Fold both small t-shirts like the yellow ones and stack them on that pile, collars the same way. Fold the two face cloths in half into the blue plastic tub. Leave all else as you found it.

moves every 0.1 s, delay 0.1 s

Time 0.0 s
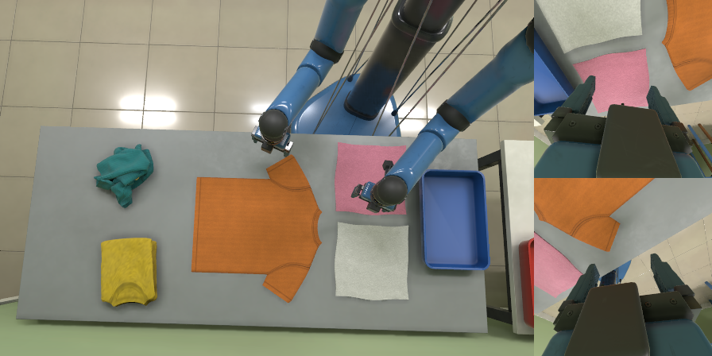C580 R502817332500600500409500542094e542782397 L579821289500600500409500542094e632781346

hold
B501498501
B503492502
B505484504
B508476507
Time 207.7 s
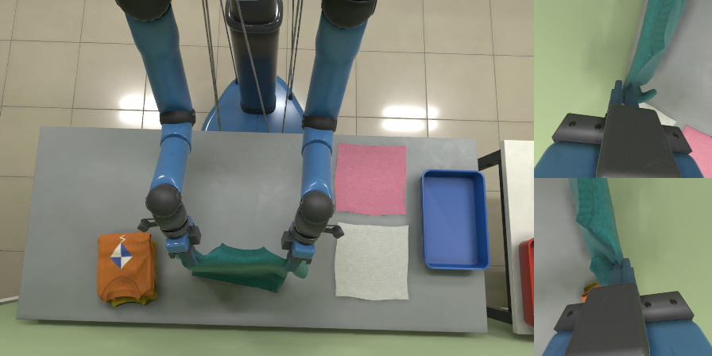C580 R450777244517578439498439421003e436778344 L513777242479577441497560580006e535778341

R501523535 L501523535
R502526535500499499500 L501525535501501501500
R502528535 L501528536
R501529535501499499500 L501530536501500501500
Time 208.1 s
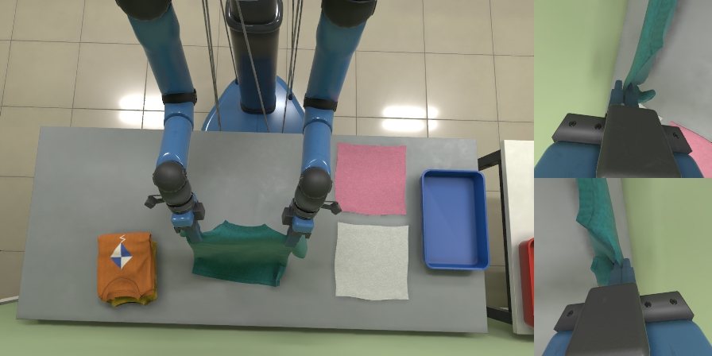C580 R451787260517578439498439421003e435785363 L514787257478578441497560580006e537785359

R501530535 L501531535501500501500
R502532535501500498500 L501531534501501501500
R502532534 L502531533501501502500
R501532533500499499500 L502532533
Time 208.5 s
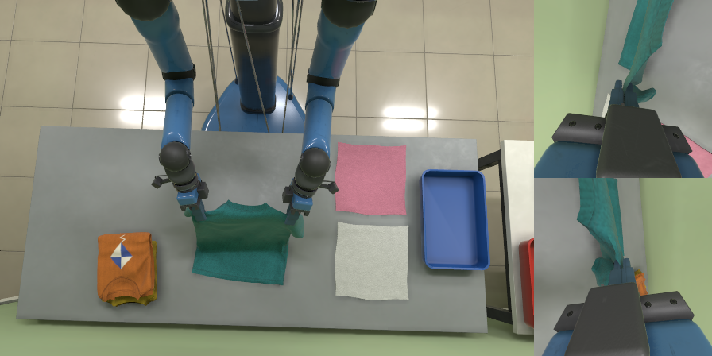C580 R452801276519578441498440420003e433787383 L515801273476578442496559581006e540787379

R501532533501499499500 L501532533501501501500
R501531532501500498500 L501532532501501501500
R501531530501500498500 L501532531501500502500
R501532529501499499500 L501532530501500502500
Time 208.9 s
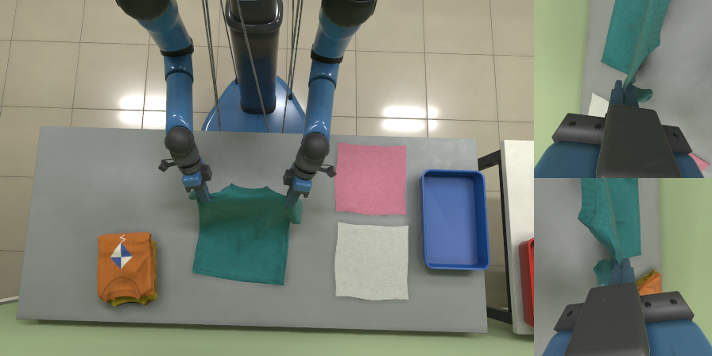C580 R452815290522578442497441419003e431785402 L515815287474578444496557582006e543786398

R501532529501499499500 L502531529501501501500
R501531528501499498500 L502531528501501501500
R502529527 L501529527501500501500
R501528526500500499500 L501528526501501502500
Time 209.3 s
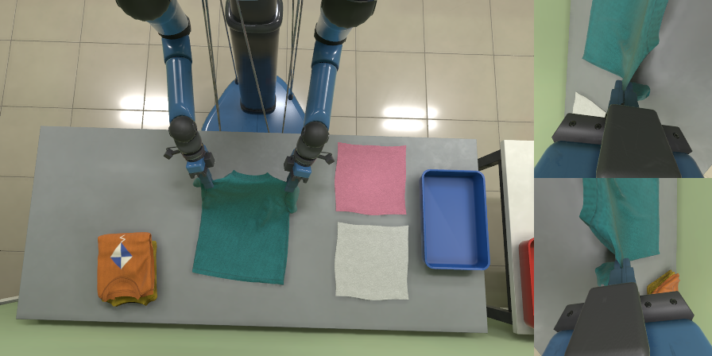C580 R453829303524579443497442418003e429782416 L516829300472579445495556583006e546782412

R501527526501500498500 L501527525501501502500
R501525524501499498500 L501525524
R501524523 L501524523501501501500
R501523522500500498500 L501523522501501502500
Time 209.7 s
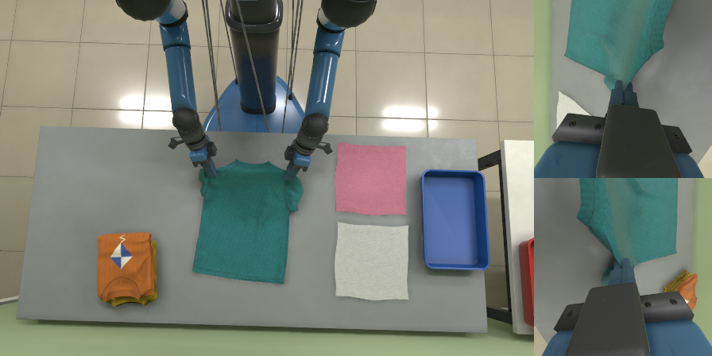C580 R453841314526579444496443418003e427778424 L516841312470579446495555583006e547778420

R500521520501500498500 L501521520
R500519519501499499500 L501519519501500501500
R501518517500499499500 L500518517501500502500
R501517516500500498500 L501517516
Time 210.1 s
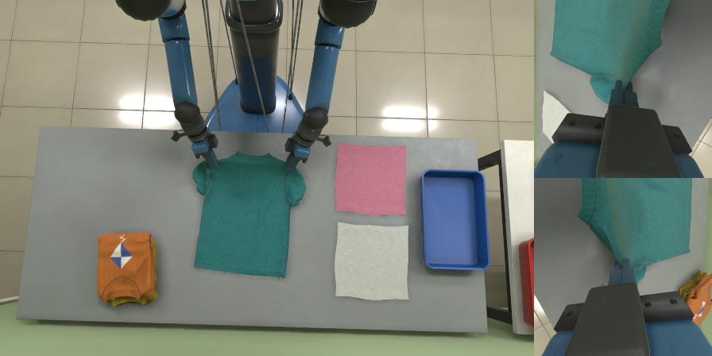C580 R454851323528579445496444417003e426775429 L517851321467579447494554584006e548775425

R500515514 L501515514500501501500
R500508508 L500508508
L500502503
R500500500
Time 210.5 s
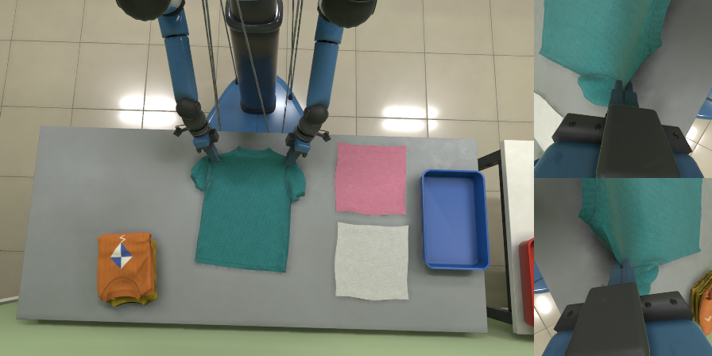C580 R454857329530578445495444418003e425774431 L517857326466578448494554584006e547774427

R500500500
hold
hold
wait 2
R500500500500500500512 L500500500500500500510
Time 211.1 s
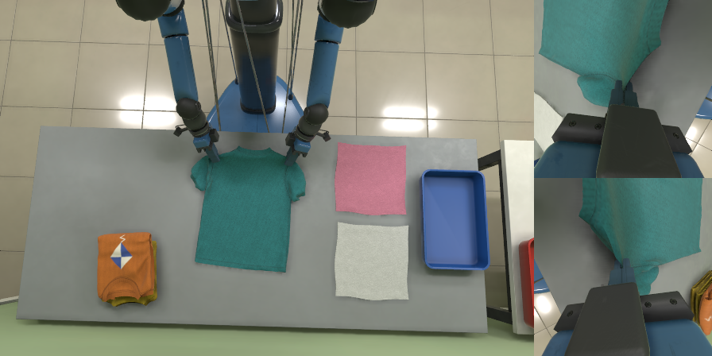C580 R454857329530578445495444417003e425774431 L517857327466578448494553584006e547774427

R500500500500499500527 L500500500500500500524
hold
R500499501 L500499501
L501499501
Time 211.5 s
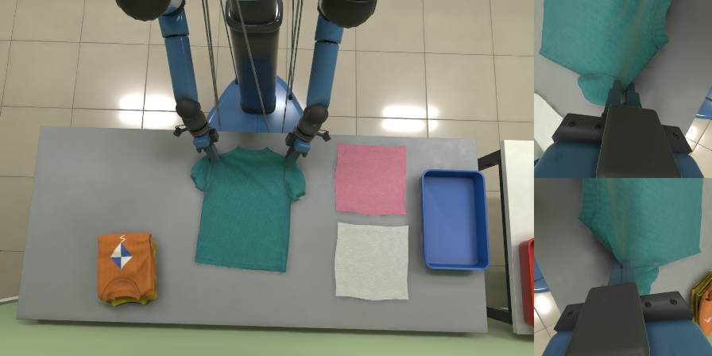C580 R454857329530578445496444417018e426774431 L517857327466578448494553584027e547774427

R499499502 L501499501
R498499502 L501498502
R499498502 L501498502
R499498503501500500500 L501498503501500500500
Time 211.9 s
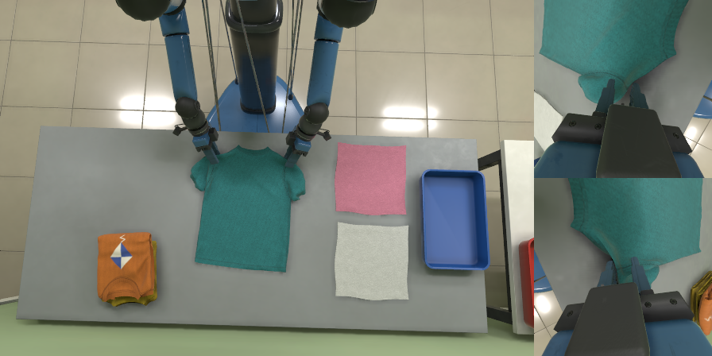C580 R453857330530578445495444417030e426773432 L517857327466578448494553584030e547774428

R498498505502500500503 L502498505502500499503
R497496509504500502500 L503496509504500498500
R497494512506500503504 L504495512506500497504
R497493513508499503500 L504493512507500496500
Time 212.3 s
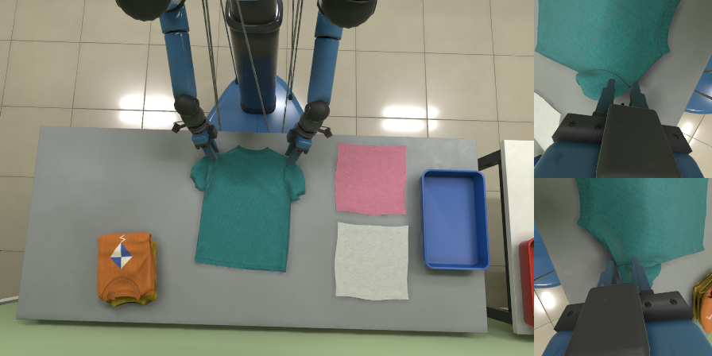C580 R453855333529581449497448415030e427772434 L519855330467581452495550587030e547773430

R496493512509499504500 L505492511509500496500
R495492507509500504500 L506492507509500496500
R495491502509500503500 L506491502509500496500
R495490498509501503500 L506490498509499496500
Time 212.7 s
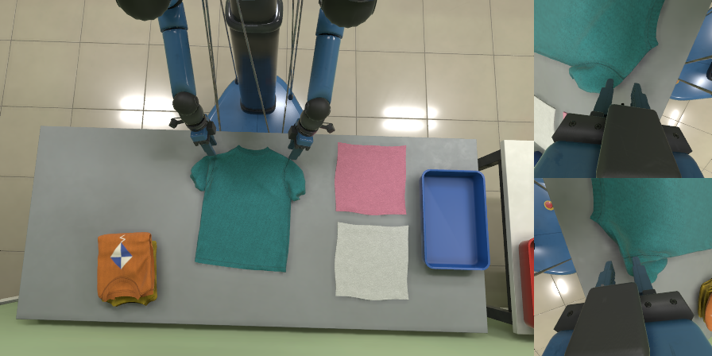C580 R451852337525589461500459409034e425771435 L521852335473589462498538592034e548772431

R495489497510502503500 L506489497509497497500
R495488496510502503500 L506489495510496497500
R494488495510503503500 L507488494510496497500
R495488493510504502500 L508487493510495497500
